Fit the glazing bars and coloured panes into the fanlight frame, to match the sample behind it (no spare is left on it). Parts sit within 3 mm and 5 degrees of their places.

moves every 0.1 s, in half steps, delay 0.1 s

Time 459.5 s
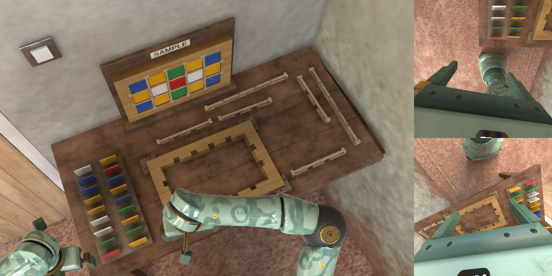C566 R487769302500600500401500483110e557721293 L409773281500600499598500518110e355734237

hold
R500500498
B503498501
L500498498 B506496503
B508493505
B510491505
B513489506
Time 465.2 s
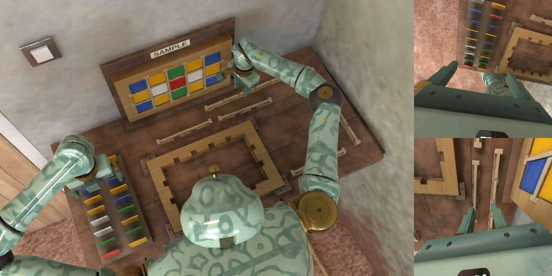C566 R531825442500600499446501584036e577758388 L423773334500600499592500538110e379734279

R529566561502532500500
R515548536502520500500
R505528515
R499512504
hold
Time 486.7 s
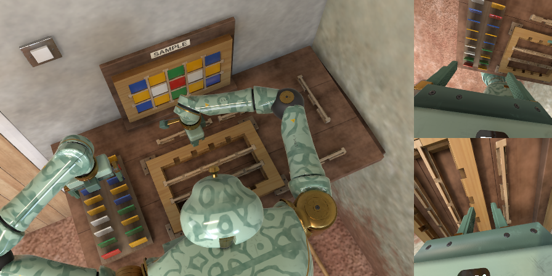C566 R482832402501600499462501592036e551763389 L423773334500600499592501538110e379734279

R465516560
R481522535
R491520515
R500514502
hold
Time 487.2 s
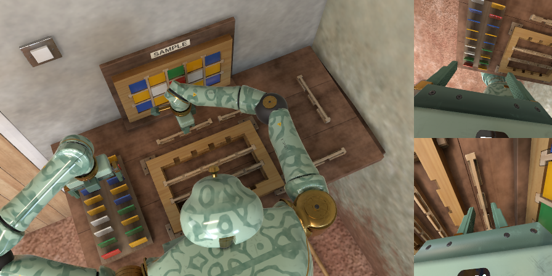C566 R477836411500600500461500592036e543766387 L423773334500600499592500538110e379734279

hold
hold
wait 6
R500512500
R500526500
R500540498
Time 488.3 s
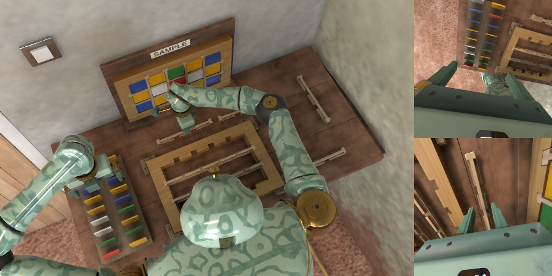C566 R477838411500600500461500592036e543768387 L423773334500600499592500538110e379734279

R500544498
R500538500
R500524500
R500510500
hold
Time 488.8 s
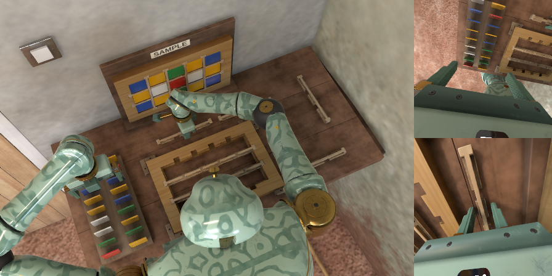C566 R477847411501600500461500592036e542772386 L423773334500600499592500538110e379734279

hold
R500500498500500500473
hold
hold
hold
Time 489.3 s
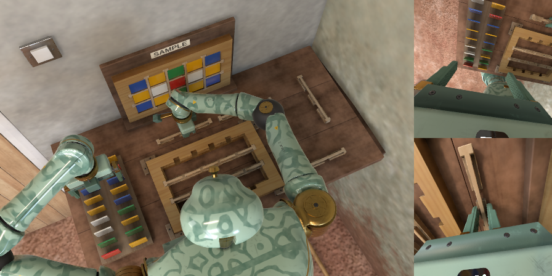C566 R477847411500600500461500592019e542773386 L423773334500600499592500538110e379734279

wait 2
R500488500
R500474500
R500452498500498500500
R502440492500494500500
R503444474500480500500
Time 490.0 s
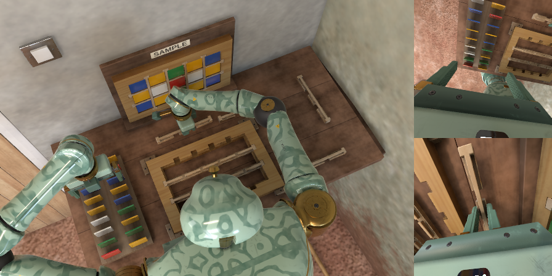C566 R477839410500600501460500591019e543767387 L423773334500600499592500538110e379734279

R503458456500462500500
R505476436498444500500
R506490420498432500500
R508498412500426500500
R506498411500422500500
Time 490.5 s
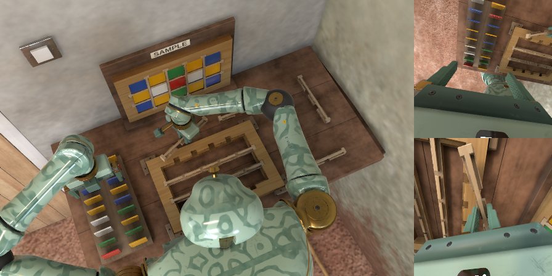C566 R478833393500600501420499561019e548761388 L423773334500600499592500538110e379734279

R506498411498422500500
R506498411498422500500
R506498411500424500500
R506498411500424500500
R504500417498430500500
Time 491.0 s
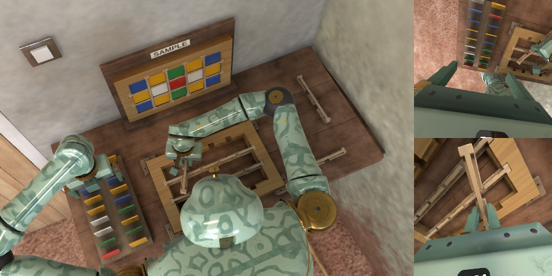C566 R479833371500600501400500495019e546757387 L423773334500600499592500538110e379734279

R504504429498438500500
R504510450498458500500
R504516472500478500500
R500520488500490500500
R501522496
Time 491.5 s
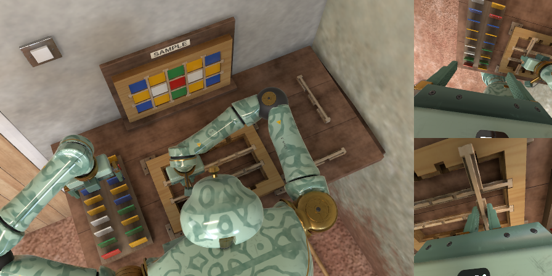C566 R480836359500600500408500462019e541757386 L423773334500600499592500538110e379734279

R500516500
R500510500
R500504500
hold
hold
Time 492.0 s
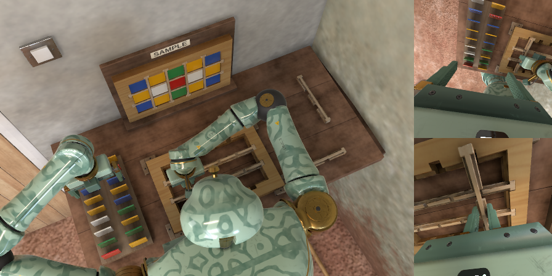C566 R479839360500600500408500462019e541759386 L423773334500600499592500538110e379734279

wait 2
R500500500
R500504502
R500506502500502500500
R500508500
R500508500
R500510500
R500510500
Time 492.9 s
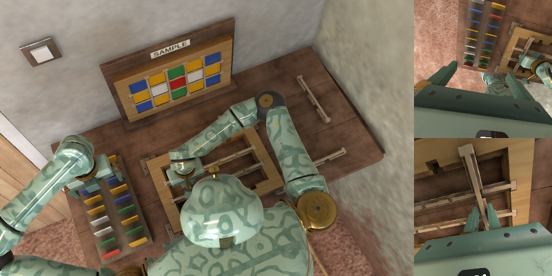C566 R479841360500600500407500463019e541761386 L423773334500600499592500538110e379734279

R500512498
R500512498
R500512498
R500512500
R500512500
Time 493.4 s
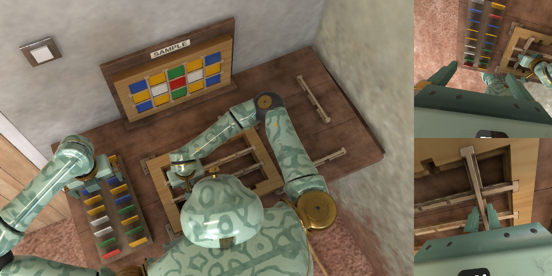C566 R479843360500600501407500463019e540762386 L423773334500600499592500538110e379734279

R500514500
R500512500
R500508500
hold
R500500500502500500500
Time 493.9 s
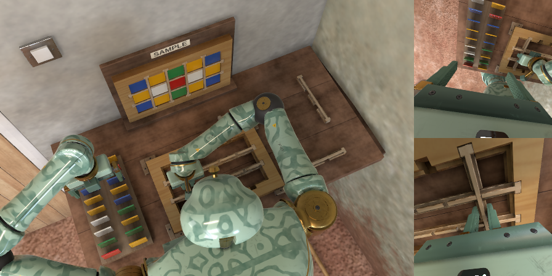C566 R479846360501600499407500463019e540764386 L423773334500600499592500538110e379734279

hold
hold
R500500500502500500513
hold
hold
hold
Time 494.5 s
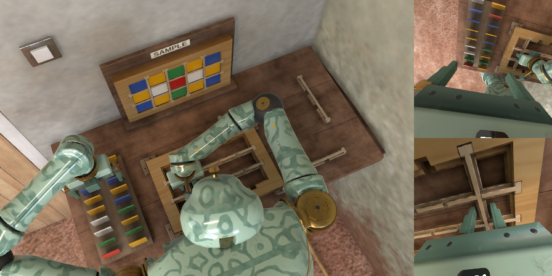C566 R479846360501600500407501462032e540764386 L423773334500600499592500538110e379734279

hold
hold
R502488498
R502472500500502500500
R508454510500506500500
R518448522500514500504
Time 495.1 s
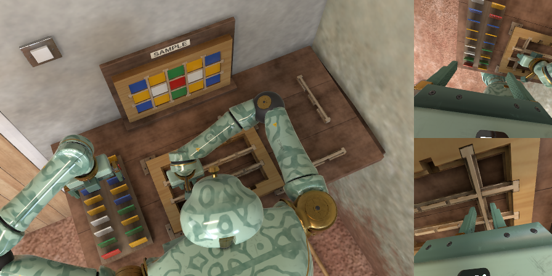C566 R480841361501600501407501464032e541760386 L423773334500600499592500538110e379734279

R537456548500530500500e559480512
R555472572500546500500
R569484593498558500500
R573490602500564500500
R577494605500568498500
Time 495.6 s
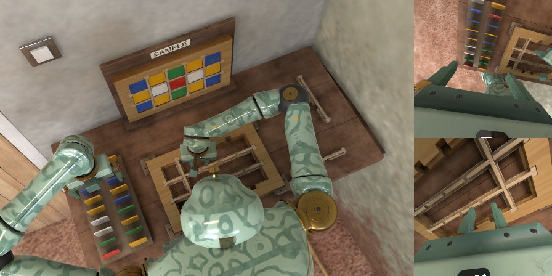C566 R494834380500600500400500505036e562757389 L423773334500600499592500538110e379734279

R577494603500568498500
R577494603500566500500
R577494605502566500500
R577494605502566498500
R577494605500566498500
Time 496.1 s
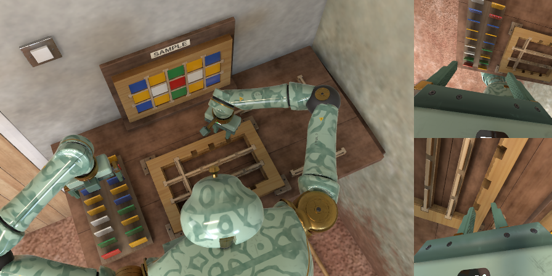C566 R514832407500600500421500561036e580758387 L423773334500600499592500538110e379734279

R577494605500566500500
R574496601502564500500
R561506584502552498500
R545516562502540498500
R523520535500522500500
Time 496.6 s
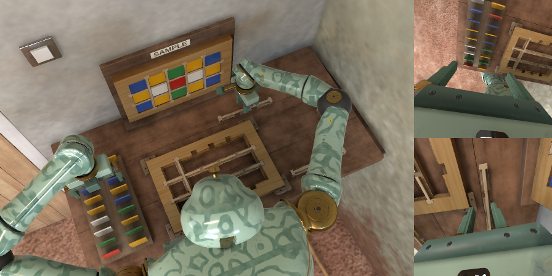C566 R532833430500600500461500592036e586761386 L423773334500600499592500538110e379734279

R509520514500508500500
hold
hold
R498500498
hold
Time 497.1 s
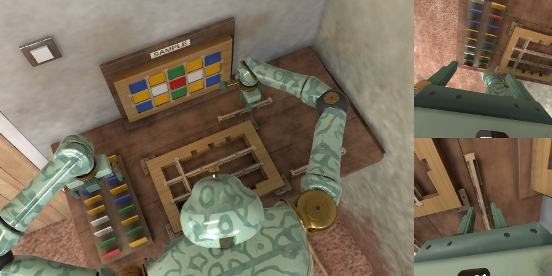C566 R533836432500600500465500594036e585762386 L423773334500600499592500538110e379734279

hold
hold
R500512498
R500528498
R502542498
R502546498502500500500
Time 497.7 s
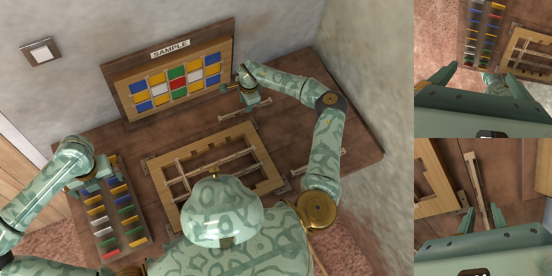C566 R533841432500600500465500594036e584765386 L423773334500600499592500538110e379734279

R500538498
R500526498
R500512500
hold
hold
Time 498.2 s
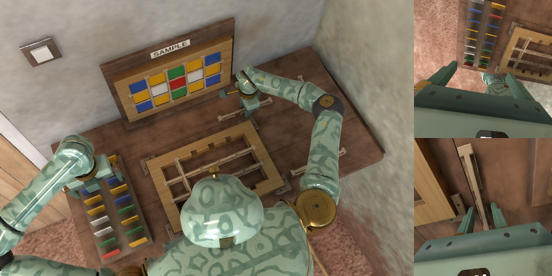C566 R533847432500600500465500593036e584768386 L423773334500600499592500538110e379734279

hold
R500498498500500500474
hold
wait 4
R500490500
R500476500
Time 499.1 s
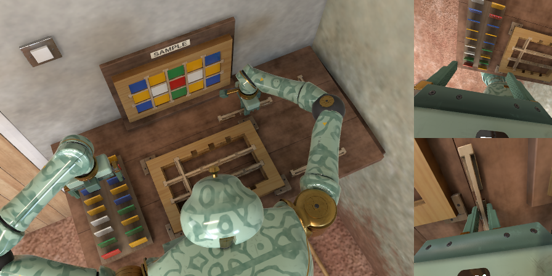C566 R533847431500600500465500593019e584768386 L423773334500600499592500538110e379734279

R500456498
R499442494500498500500
R494444478500486498500
R486456460500470498500
R476474438500452500500
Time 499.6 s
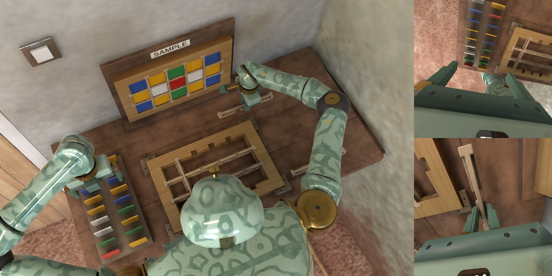C566 R532836429500600501458499591019e587761385 L423773334500600499592500538110e379734279

R469486420498440500500
R467494410498432500500
R466496407498430500500
R466498407498428500500
R466498407498428500500
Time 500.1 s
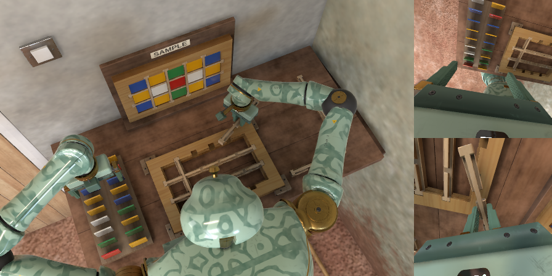C566 R524833408501600501416500555019e588758385 L423773334500600499592500538110e379734279

R466498407498428502500
R466498405498430502500
R466498407500430500500
R465498409500432500500
R470500418498438500500
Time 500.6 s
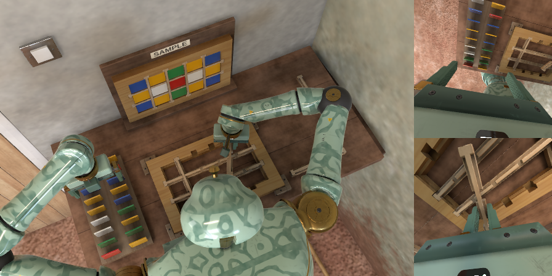C566 R515833384500600501400500493019e581755387 L423773334500600499592501538110e379734279

R477504434498450500500
R484512458498468502500
R492518478500484502500
R497522493
R500520498500500500500
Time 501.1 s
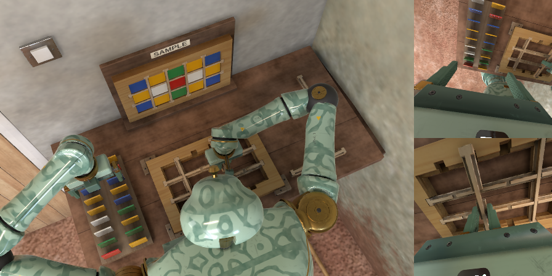C566 R510836372500600500408500462019e575756388 L423773334500600499592500538110e379734279

R500516500
R500510500
hold
hold
hold
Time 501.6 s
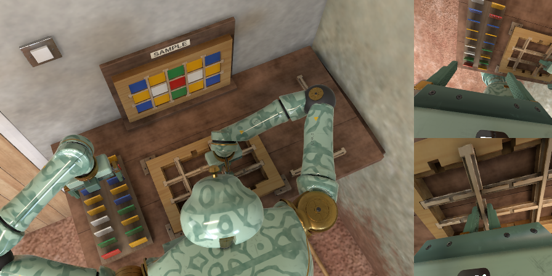C566 R510839372500600500407500462019e575758388 L423773334500600499592500538110e379734279

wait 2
R500500498
R500504498
R500506498500500498500
R500508498
R500510498
R500510498
R500510500
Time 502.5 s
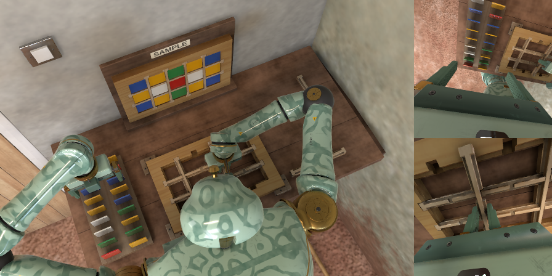C566 R510841372501600500407501462019e574759389 L423773334500600499592500538110e379734279

R500510500
R500510500
R500510498
R500510498
R500510500
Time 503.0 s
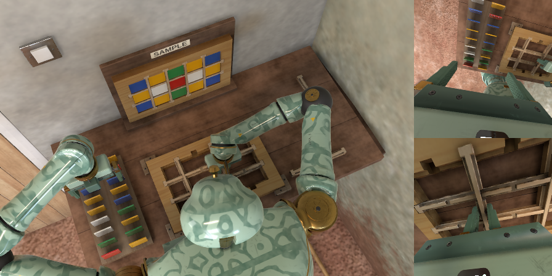C566 R510844372501600500407501462019e573761389 L423773334500600499592500538110e379734279

R500508500
R500508500
hold
R500502498
hold
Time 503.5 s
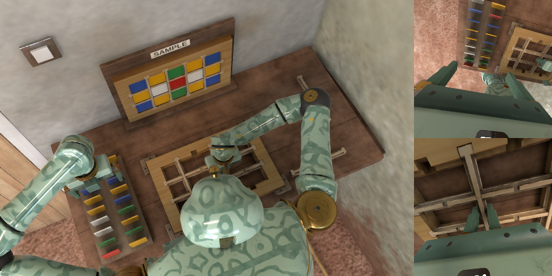C566 R510846372501600500407501462019e573762389 L423773334500600499592500538110e379734279

hold
hold
R500500500500500500513
hold
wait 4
R502486498
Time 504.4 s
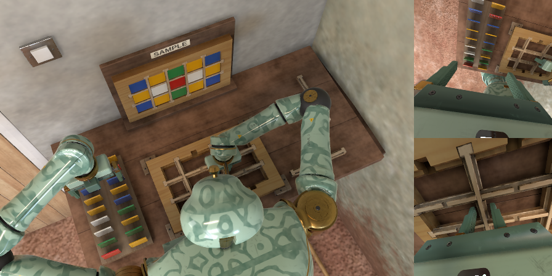C566 R510846372501600500407501462032e573762389 L423773334500600499592500538110e379734279

R502472500
R509454506500506500500
R524446515500516500504
R550454535500534500500
R575470552500550500500
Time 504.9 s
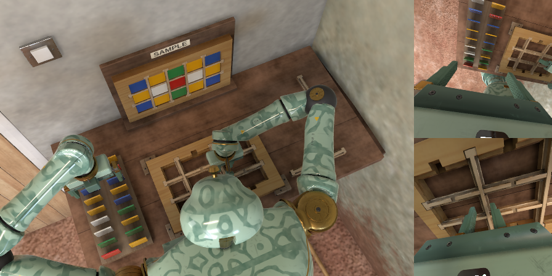C566 R512838373501600500406501467033e577757388 L423773334500600499592500538110e379734279

R598484559500564500500
R612492553500570500500
R620494541500572498500
R625494527500572498500
R628494514502570498500
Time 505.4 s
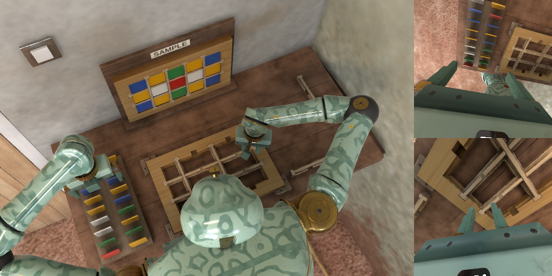C566 R540833387500600499404500527036e611758372 L423773334500600499592500538110e379734279

R631494500502568498500
R629494487500566498500
R629496477500564498500
R627496468500560498500
R620498461500554498500e552546364
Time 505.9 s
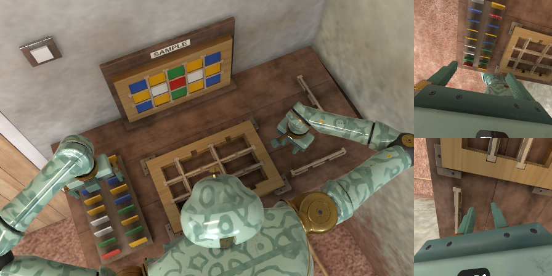C566 R573832384499600500436499577036e635766342 L423773334500600499592500538110e379734279

R599506465500544498500
R575518474500532498500
R544522486498518498500
R518520493498508498500
R504512499
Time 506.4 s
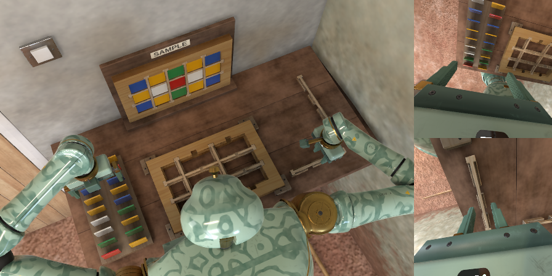C566 R592835377499600500461500592036e639772323 L423773334500600499592500538110e379734279

hold
hold
hold
hold
R500512498
R500528498
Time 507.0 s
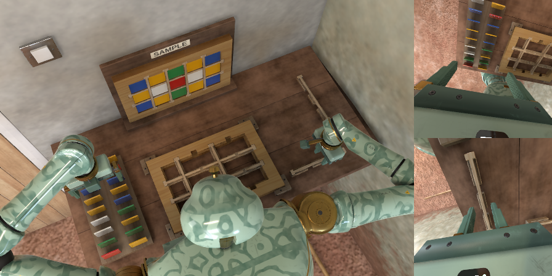C566 R593836377500600500462500593036e639772324 L423773334500600499592500538110e379734279

R500542498
R498546498500500502500
R498538498
R500526500e500490510
R500514500
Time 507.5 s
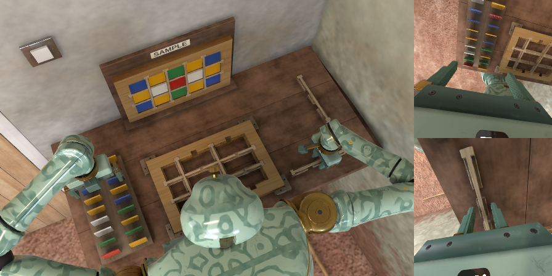C566 R593846377500600499462500592036e639772325 L423773334500600499592500538110e379734279

hold
hold
R500498498
R500498498500500500474
hold
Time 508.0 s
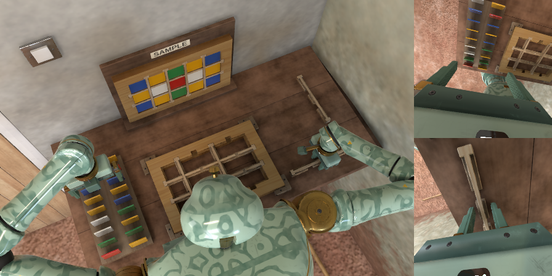C566 R593848377500600500462500592025e639771326 L423773334500600499592500538110e379734279

hold
hold
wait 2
R500488500
R500474500
R498454500500498500500
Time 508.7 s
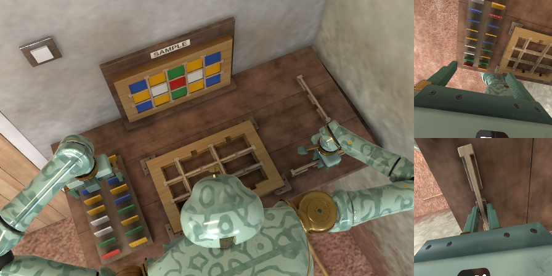C566 R593845377499600500462500593019e639770326 L423773334500600499592500538110e379734279

R492442498500494500500
R469444500500478500500
R443458501500462500500
R414478501500444500500
R394492499500430500500
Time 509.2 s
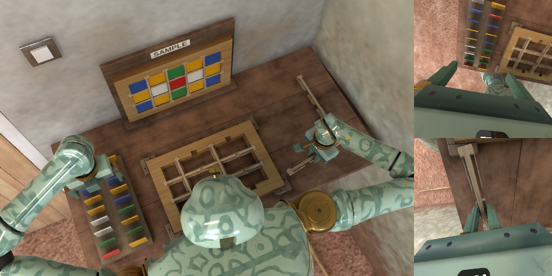C566 R582834377500600500440500580019e638767333 L423773334500600499592501538110e379734279

R384496499500424500500
R384498499500424500500
R384498499500422502500e425478618
R384498499500422502500e412472613
R384496501500422502500
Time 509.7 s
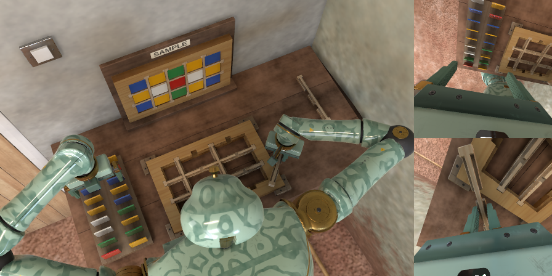C566 R555833378501600500404501529019e625763358 L423773334500600499592501538110e379734279

R384496501500424502500
R392500501500430502500
R406504499502438502500
R434510501502456502500
R463516501500476502500
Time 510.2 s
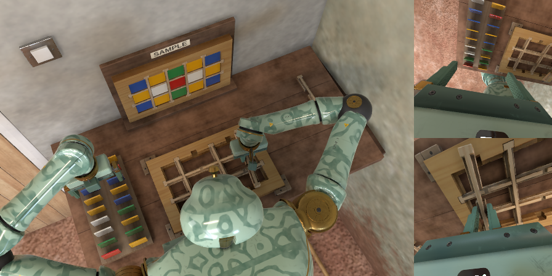C566 R527834378501600500406501466019e595758382 L423773334500600499592501538110e379734279

R486520499500490502500
R498522500
R500516500
R502510500
R502504500
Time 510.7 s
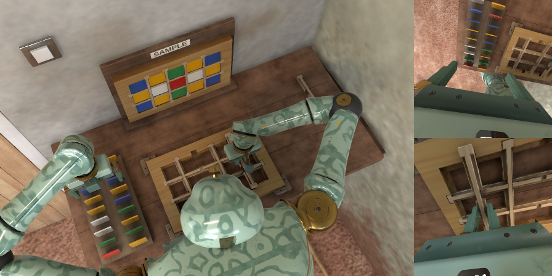C566 R525839378500600500408500462019e593761383 L423773334500600499592500538110e379734279

hold
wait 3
R500500500
R500504500
R500506498500500498500
R500508498
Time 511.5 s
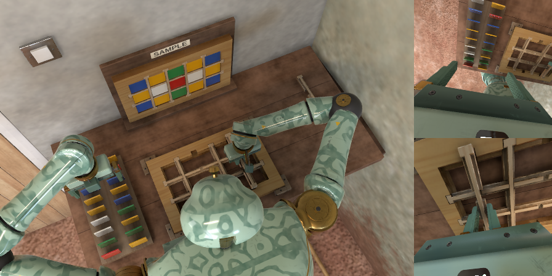C566 R525840378500600500408500462019e593761383 L423773334500600499592500538110e379734279

R500508498
R500510500500502500500
R500510500
R500510500
R500510500
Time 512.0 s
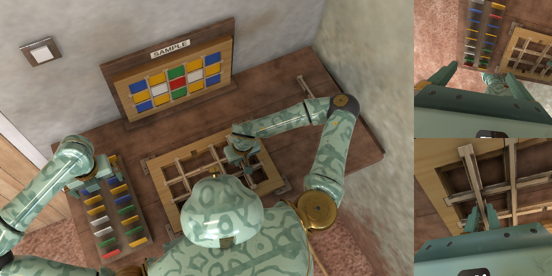C566 R525842378501600500407501463019e592763384 L423773334500600499592500538110e379734279

R500510498
R500510498
R500510498
R500508500
R500508500
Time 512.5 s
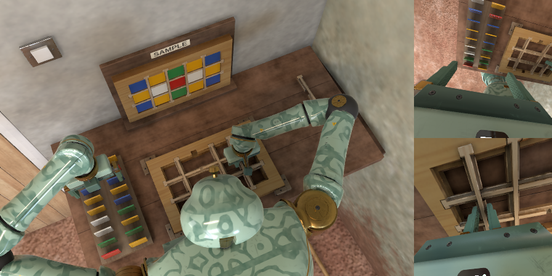C566 R525845378501600500407501463019e591764384 L423773334500600499592500538110e379734279

hold
R500502498
hold
hold
R500502500500500500513
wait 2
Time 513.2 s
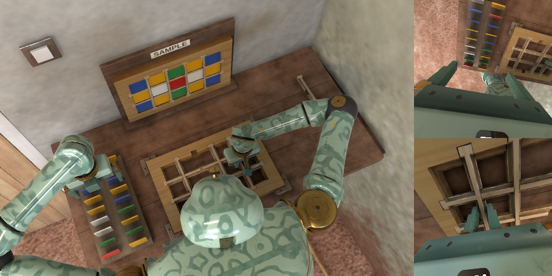C566 R525846378501600500407501463032e591765384 L423773334500600499592500538110e379734279

R500498498
hold
hold
hold
R500486500
R502472500
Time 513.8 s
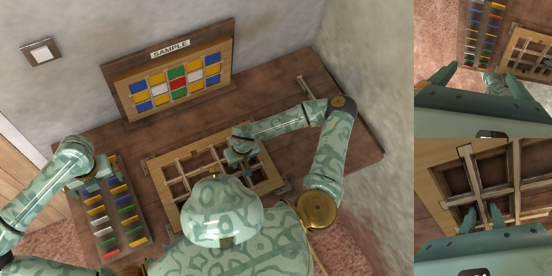C566 R525846378501600500407501463032e591764384 L423773334500600499592500538110e379734279

R507454506500508500500
R516446513500520500504
R531456529500540500500
R547474540500558500500
R559488551500572500500
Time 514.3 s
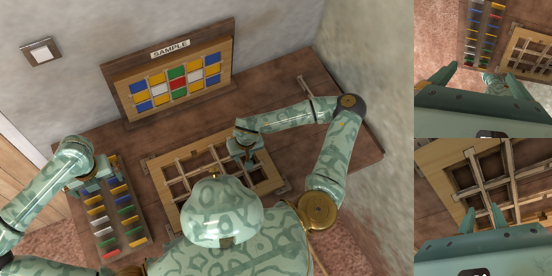C566 R530835382501600500402501482036e600760380 L423773334500600499592500538110e379734279

R562494555500578500500
R564496556500580500500
R564496556500580498500
R564496558500580498500
R564496558500580500500
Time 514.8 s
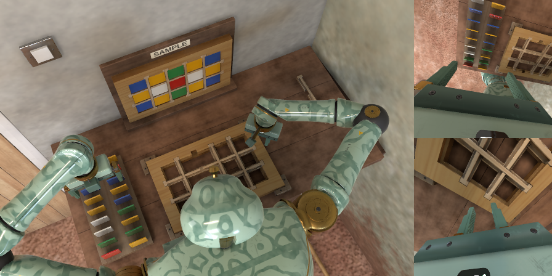C566 R544834395500600499410500544036e610762373 L423773334500600499592500538110e379734279

R564496558502580500500
R564496556500580498500
R562496555500580498500e513496488
R562496555500580500500
R564496558502580500500
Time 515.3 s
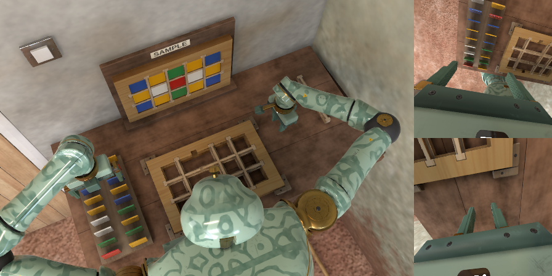C566 R563833411500600499470501595036e617762367 L423773334500600499592500538110e379734279

R564496556502580498500
R564496558500580498500
R564496558500580500500
R564496558502580500500
R564496556502580498500
